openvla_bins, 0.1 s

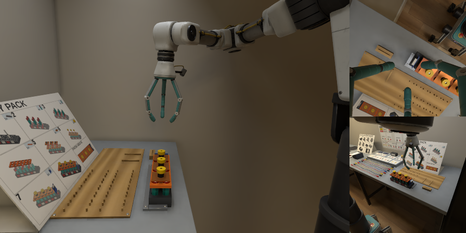R -46 5 714, -7 97 23, 7 24 -97, 60, tips 0 -36 199, 32 18 200, -32 18 199. Base. Camera 351, 5 -98 -21

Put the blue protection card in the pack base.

done
